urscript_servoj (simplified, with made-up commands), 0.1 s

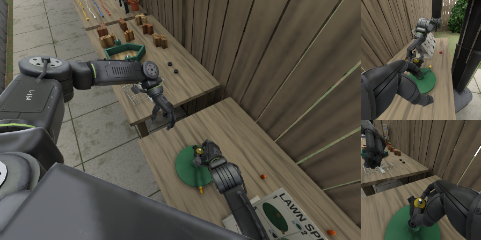R joints -6 12 -42 115 -10 -55 64, 386 38 164, 9 53 -84, 99 -11 4, 13, tips 16 21 91, 15 56 92, 5 37 56, -8 34 50, -18 34 46. L joints 74 47 -103 77 132 -76 -68, 420 209 225, -51 4 -86, 8 100 0, 53, tips 13 -6 105, 20 -72 105, 5 -72 105, -8 -34 55, -18 -33 50. Torso joints 912. Base. Camera 120 25 769, 52 18 -83, 33 -94 0
right: servoj([-0.1040, 0.2105, -0.7275, 2.0127, -0.1708, -0.9669, 1.1172])
right: rq_move(214)
right: set_thumb([0.016, 0.021, 0.091])
right: set_index([0.015, 0.056, 0.092])
right: set_middle([0.005, 0.037, 0.056])
right: set_ring([-0.008, 0.034, 0.050])
right: set_little([-0.018, 0.034, 0.046])
left: servoj([1.2928, 0.8122, -1.7943, 1.3385, 2.3105, -1.3336, -1.1939])
left: rq_move(87)
left: set_thumb([0.013, -0.006, 0.105])
left: set_index([0.020, -0.072, 0.105])
left: set_middle([0.005, -0.072, 0.105])
left: set_ring([-0.008, -0.034, 0.055])
left: set_little([-0.018, -0.033, 0.050])
set_torso([0.912])
set_base([0.000, 0.000, 0.0000])

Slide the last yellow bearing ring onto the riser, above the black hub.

right: servoj([-0.1069, 0.2415, -0.7112, 2.0960, -0.1364, -1.0250, 1.1018])
right: rq_move(203)
right: set_thumb([0.014, 0.018, 0.091])
right: set_index([0.014, 0.059, 0.092])
right: set_little([-0.017, 0.034, 0.045])
left: servoj([1.2929, 0.8129, -1.7943, 1.3394, 2.3104, -1.3333, -1.1937])
left: rq_move(86)
left: set_thumb([0.014, -0.006, 0.105])
left: set_index([0.020, -0.073, 0.105])
left: set_little([-0.017, -0.033, 0.050])
set_base([0.000, 0.000, 0.0004])
